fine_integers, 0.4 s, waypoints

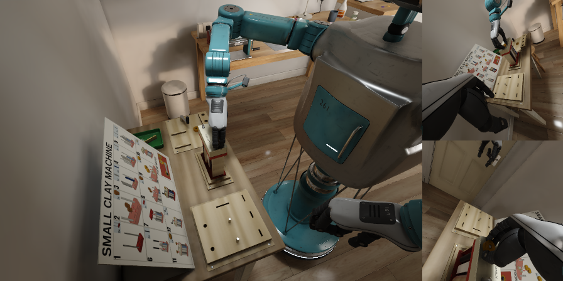R 489 -84 194, 1 -2 -100, 44 90 -1, 20, tips 15 29 124, 24 63 125, 6 64 125. L 400 280 253, 0 0 -100, -69 72 0, 35, tips 15 -12 125, 15 -81 126, 7 -43 74. Base. Camera 658 339 667, -22 -65 -72, -94 35 -3
48947,-8384,19422,7053,30456,-196,1984,1520,2874,12423,2367,6338,12516,596,6377,12507,39987,28030,25300,11727,-29132,21,3525,1471,-1220,12464,1526,-8145,12580,665,-4344,7393,0,0,0

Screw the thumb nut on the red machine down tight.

48948,-8410,19327,16791,26433,-183,484,1678,4348,12021,2255,5580,12314,573,5705,12262,40040,28007,25294,11728,-29135,13,3552,1489,-1219,12463,1529,-8167,12581,663,-4338,7396,-12,5,-1
